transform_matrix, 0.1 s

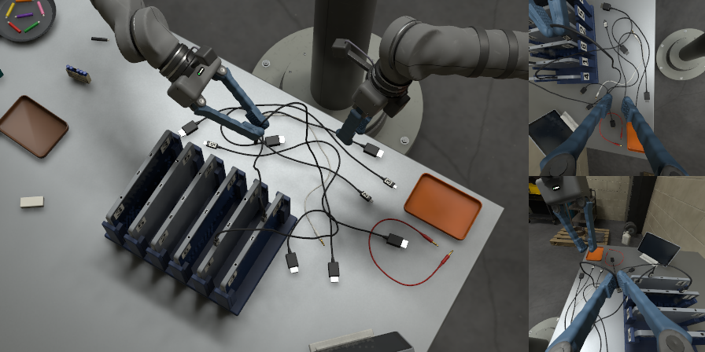R 585 18 1073, 17 87 -46, 97 -7 22, 3. L 517 168 1046, 22 -24 -95, -89 35 -29, 20. Camera 1143 287 2444, -33 -15 -93, -37 93 -2
right matrix: -0.163 0.972 0.168 0.585 0.483 -0.070 0.873 0.018 0.860 0.223 -0.458 1.073; gripper: 0.003
left matrix: -0.402 -0.890 0.216 0.517 -0.906 0.352 -0.236 0.168 0.134 -0.290 -0.948 1.046; gripper: 0.020

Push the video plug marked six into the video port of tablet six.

right matrix: 0.058 0.987 0.151 0.627 0.449 -0.161 0.879 -0.001 0.892 0.016 -0.452 1.072; gripper: 0.000
left matrix: -0.402 -0.890 0.215 0.518 -0.906 0.352 -0.236 0.168 0.134 -0.290 -0.948 1.046
